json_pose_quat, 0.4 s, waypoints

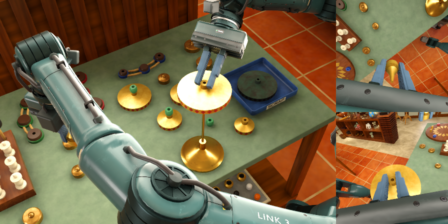R 441 -33 285, -6 86 -50, 100 7 0, 17. L 592 224 295, -1 0 -100, -99 -11 1, 27. Base. Camera 195 504 891, 35 -54 -77, -87 -49 -5
{"right": {"position": [0.441, -0.033, 0.285], "rotation": [0.367, -0.590, -0.633, -0.341], "gripper": 0.017}, "left": {"position": [0.592, 0.224, 0.295], "rotation": [0.003, 0.745, -0.667, -0.003], "gripper": 0.027}, "base": [0.000, 0.000, 0.000]}

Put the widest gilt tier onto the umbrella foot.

{"right": {"position": [0.441, -0.033, 0.154], "gripper": 0.000}, "left": {"gripper": 0.000}}
